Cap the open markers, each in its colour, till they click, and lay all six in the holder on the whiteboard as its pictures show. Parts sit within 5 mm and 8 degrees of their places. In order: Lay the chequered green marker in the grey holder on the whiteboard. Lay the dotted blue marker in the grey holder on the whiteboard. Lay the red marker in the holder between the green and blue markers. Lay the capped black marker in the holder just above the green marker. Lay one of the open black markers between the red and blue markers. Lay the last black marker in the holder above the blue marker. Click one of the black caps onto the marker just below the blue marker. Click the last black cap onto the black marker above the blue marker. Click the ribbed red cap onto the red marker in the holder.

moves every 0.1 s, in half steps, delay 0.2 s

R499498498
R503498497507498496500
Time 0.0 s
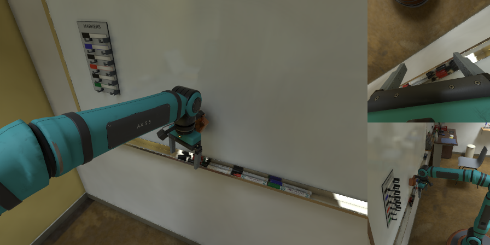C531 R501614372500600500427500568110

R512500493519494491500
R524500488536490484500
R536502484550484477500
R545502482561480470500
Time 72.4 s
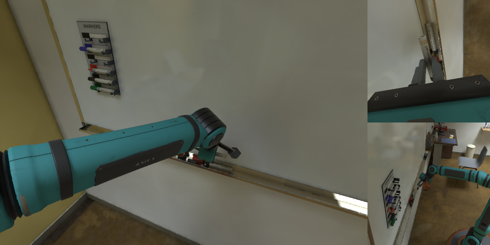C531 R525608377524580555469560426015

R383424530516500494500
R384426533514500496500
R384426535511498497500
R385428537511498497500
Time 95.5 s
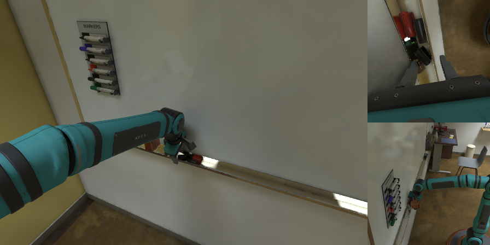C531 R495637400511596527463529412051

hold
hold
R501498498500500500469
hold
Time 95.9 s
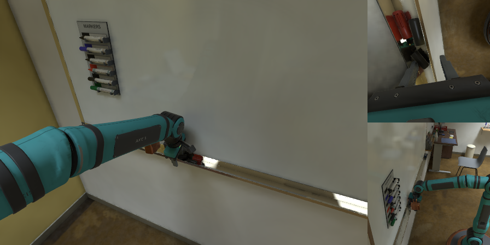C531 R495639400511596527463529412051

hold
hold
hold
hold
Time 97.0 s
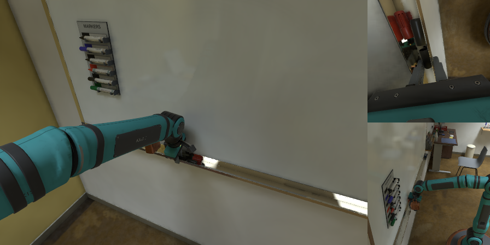C531 R495639400511596527463529412022

R466402488514500494500
R440410493528500491500
R417420499535500487500
R406416500540500485500
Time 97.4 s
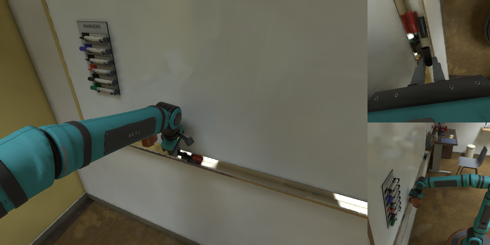C531 R492627398513594531464534413017

R399412504538500484500
R398410507536500485500
R396412513531498488500
R395412515528498491500
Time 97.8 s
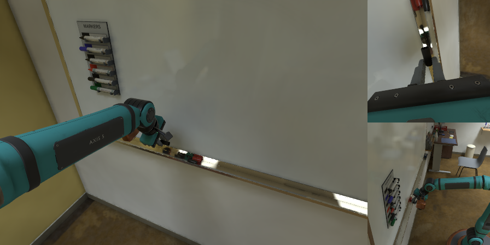C531 R475612399522583551468555423017

R394414519523498492500
R393414523521500494500
R393418529516500494500
R393418531514498496500
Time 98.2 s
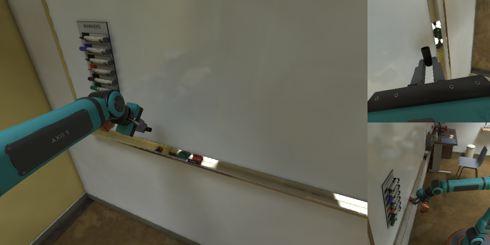C531 R457597403527573563472569433017

R394420534509498496500
R394422535507498498500
R394424540507500498500
R395424544
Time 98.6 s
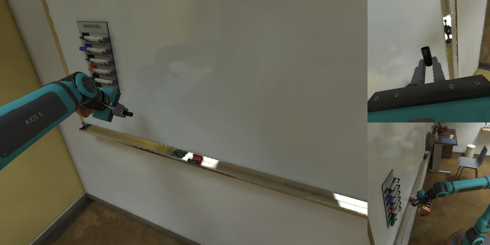C531 R438583408529567568474574438017

R395424546507500498500
R397424547507498496500
R398424549511498497500
R399424554514498496500
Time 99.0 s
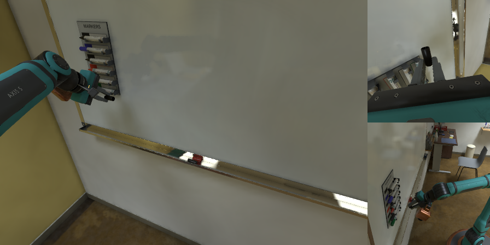C531 R420570417530564570475576441017

R400424556516500494500
R403424561519500493500
R406424564521500492500
R410426565524500490500
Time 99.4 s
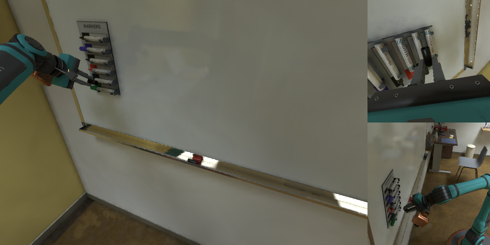C531 R402557427532558575478581447017

R419434562524498490500
R432444555524498490500
R450456542521498492500
R466468530516500494500
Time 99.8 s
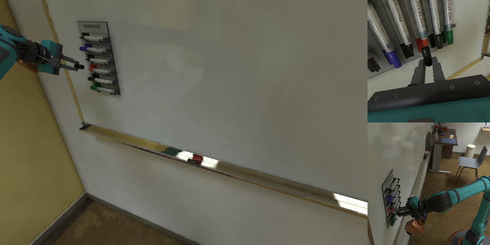C531 R387545439535546582482589458017

R481480515509500496500
hold
hold
hold
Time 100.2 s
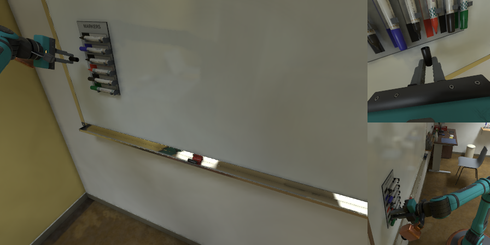C531 R381540444536538585485593465017

hold
hold
R501498496
R504498495
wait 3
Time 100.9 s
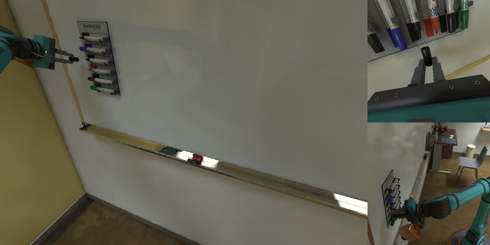C531 R381540444536537585485593465017

hold
R516500517
R534502535
R548504529
R551500505
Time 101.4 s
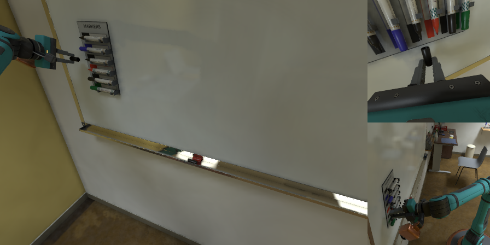C531 R383540446536537585486593465017

R547494481
R542494477
R532498482
R527498487
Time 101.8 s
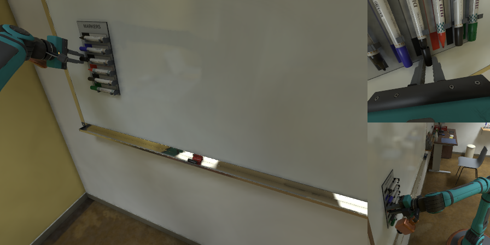C531 R391541447536537586486593465017

R522498488
R520496489
R515496490
hold
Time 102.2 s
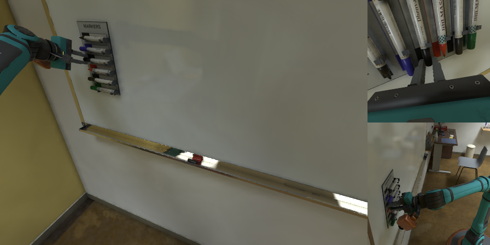C531 R396541446535537586486593466017

hold
R504496495
R496496499
R494496500
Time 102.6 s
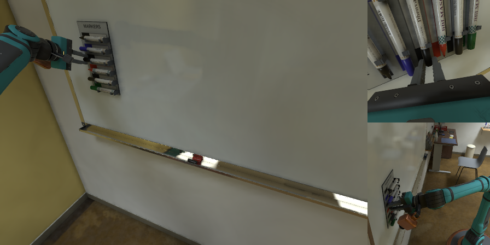C531 R396541445534537586486593466017

R494498498
hold
R497498497
hold
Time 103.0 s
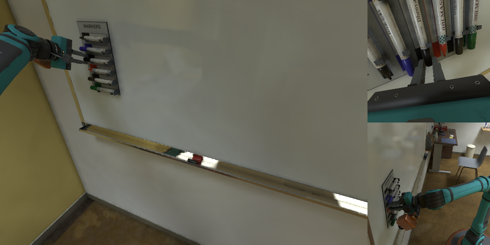C531 R396541446536538586485593465017

hold
hold
hold
hold
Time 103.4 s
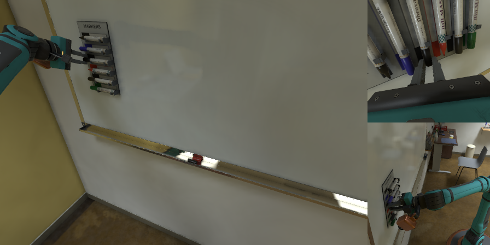C531 R395541446536537585486593465017

R499496498500500500510
R499496498500500500509
hold
hold
R498492485
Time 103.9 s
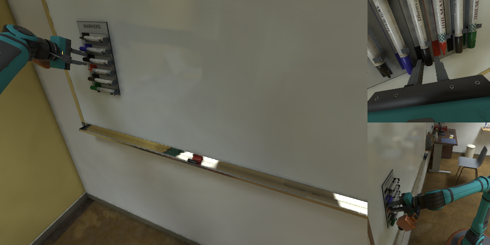C531 R395541446536538585486593465026

R489484466
R492486441498500501500
R509498421490500505500
R538520413481500507500
R568544418474500511500
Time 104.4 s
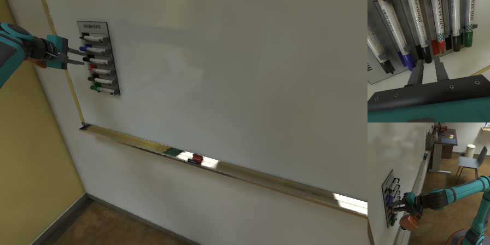C531 R393539442536538585486593465026

R587562425471500512500
R597570433474500511500
R600568436476500510500
R602566438481500507500
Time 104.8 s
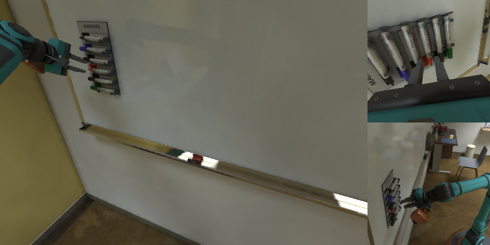C531 R403546428533551580480586453026

R603564441486500506510
R604564445488502505500
R608564446491502504500
R606564450493502502500
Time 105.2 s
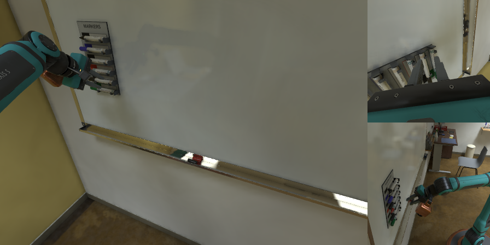C531 R421558417530561573477579443027

R608564451496500501500
R606562450496500501500
R608562452
R607562454496502501500
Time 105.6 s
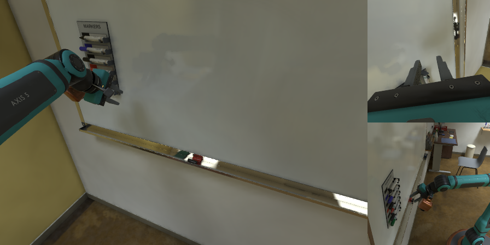C531 R439570408529565570475576440036

R609564457495502503500
R610566459491502504500
R609568461489500503500
R608570465486500504500
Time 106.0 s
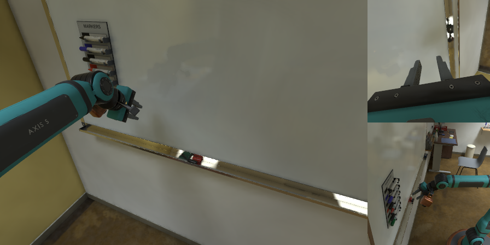C531 R459582400528567569474574438036

R608572467482502505500
R608572471479502508500
R607576475474502509500
R607578477472500511500
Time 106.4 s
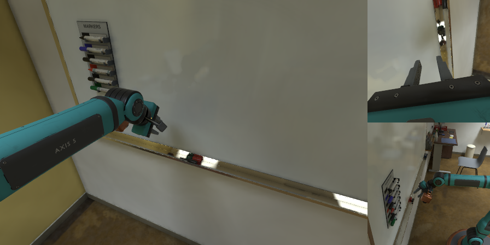C531 R478594393526573563472568433036

R606580481467500511500
R603578484465500513500
R597574489465502513500
R584568491467502513500
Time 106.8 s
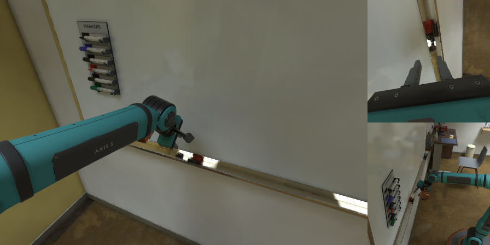C531 R495607390521582553468557424036

R566554494472502511500
R547538495477500508500
R528522496484500504500
R513510498
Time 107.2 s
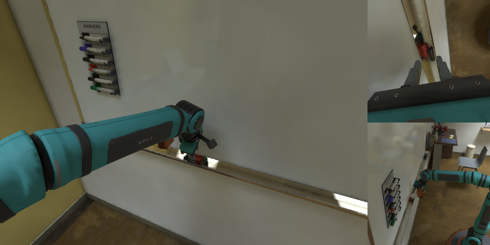C531 R513621388513593533464536414036

R504502499
hold
hold
hold
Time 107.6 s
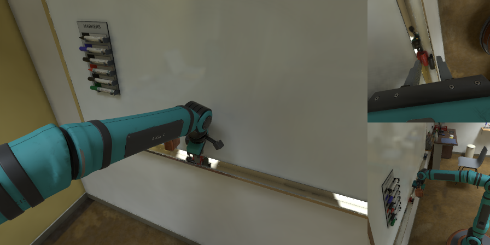C531 R516624387511596527463529412036

hold
R496498501
hold
hold
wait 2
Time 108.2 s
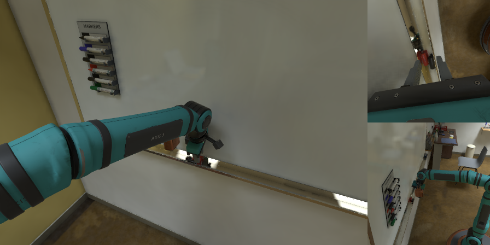C531 R516624388511596527463529412036

R497512495
R496526491
R494540486
R494542486
R495540488
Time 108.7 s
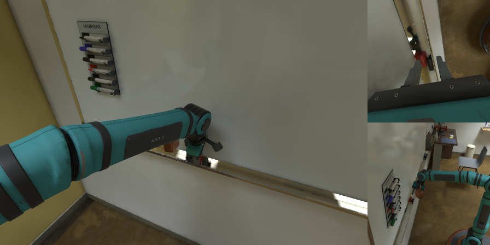C531 R516627387512596527463529412036

R497536495
R499534498
R496530499
R487520502
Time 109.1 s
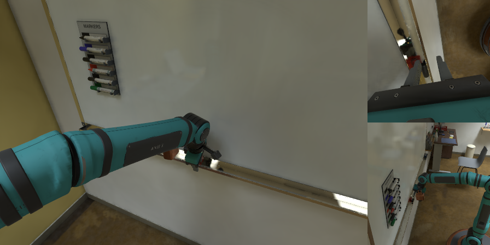C531 R515635385512596527463529412036

R475508507
R467498513
R464494515
R463476518
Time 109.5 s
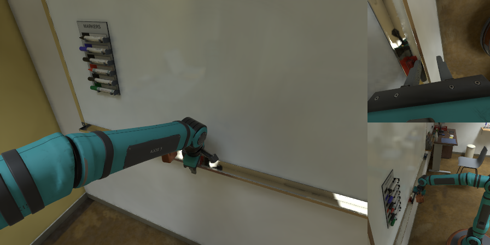C531 R513638386512596527463529412036

R466460523
R469454528
R474464532
R483480524
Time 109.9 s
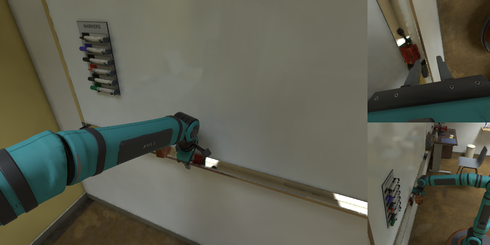C531 R507634390512596527463529412036

hold
hold
hold
hold
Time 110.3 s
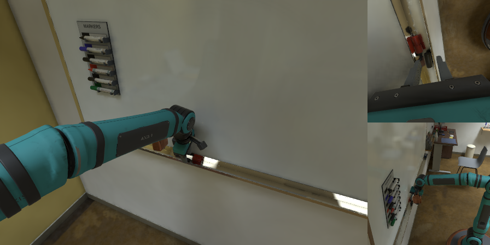C531 R504631394512596527463529412036

hold
R499506504500500500504
R498518508
R500534508
R501542504
R500536500
